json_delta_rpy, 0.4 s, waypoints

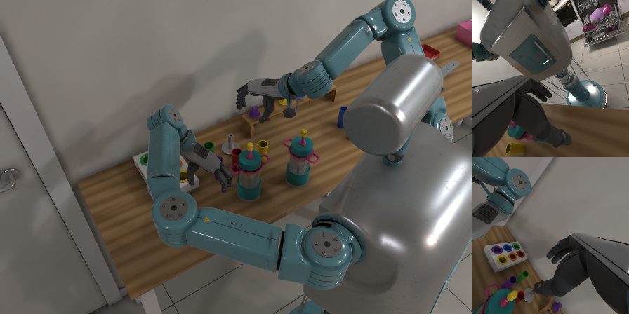R 455 -16 1215, 29 4 -96, 95 13 29, 55, tips 15 12 125, 21 82 126, 4 80 126. L 457 165 1067, -1 0 -100, 89 47 -1, 80, tips 15 1 125, 21 -94 125, 4 -95 125. Base. Camera -84 649 1917, 47 -52 -72, -75 -67 -1

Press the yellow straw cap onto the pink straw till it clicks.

{"right": {"position": {"x": -0.5, "y": 0.5, "z": 52.3}, "rotation": {"roll": -0.1, "pitch": 0.0, "yaw": 0.0}, "grip": 0.83, "thumb": {"thumb_x": 0.0, "thumb_y": -12.6, "thumb_z": -0.2}, "index": {"index_x": 0.0, "index_y": 11.6, "index_z": -0.2}, "middle": {"middle_x": 0.0, "middle_y": 14.0, "middle_z": -1.0}}, "left": {"position": {"x": 0.1, "y": 21.7, "z": 0.0}, "rotation": {"roll": 0.2, "pitch": 0.1, "yaw": 0.0}, "grip": 0.84, "thumb": {"thumb_x": 0.6, "thumb_y": 0.0, "thumb_z": 0.1}, "index": {"index_x": 0.1, "index_y": -0.2, "index_z": 0.0}, "middle": {"middle_x": -0.2, "middle_y": -0.1, "middle_z": -0.1}}, "base": {"forward": -0.1, "left": 0.0, "turn_left": 0.0}}
